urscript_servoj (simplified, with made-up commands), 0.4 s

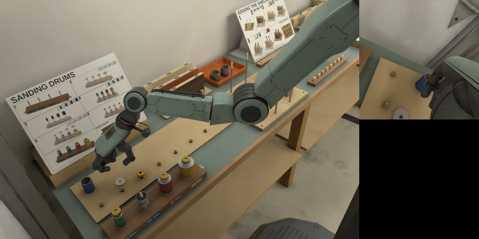R joints -39 30 69 19 -67 -33, 553 486 82, 0 0 -100, 35 94 0, 26, tips 21 24 131, 22 86 130, 8 52 90, -13 48 80. Torso joints 766. Base. Camera -126 736 815, 60 -49 -63, -68 -72 -9
servoj([-0.6820, 0.5200, 1.2063, 0.3369, -1.1734, -0.5794])
rq_move(197)
set_thumb([0.021, 0.024, 0.131])
set_index([0.022, 0.086, 0.130])
set_middle([0.008, 0.052, 0.090])
set_ring([-0.013, 0.048, 0.080])
set_torso([0.766])
set_base([0.000, 0.000, 0.0000])

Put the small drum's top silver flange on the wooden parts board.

servoj([-0.6867, 0.5083, 1.1771, 0.3350, -1.1130, -0.5689])
rq_move(202)
set_thumb([0.022, 0.027, 0.129])
set_index([0.022, 0.085, 0.130])
set_middle([0.008, 0.053, 0.090])
set_ring([-0.013, 0.049, 0.080])
set_base([0.000, 0.000, -0.0001])
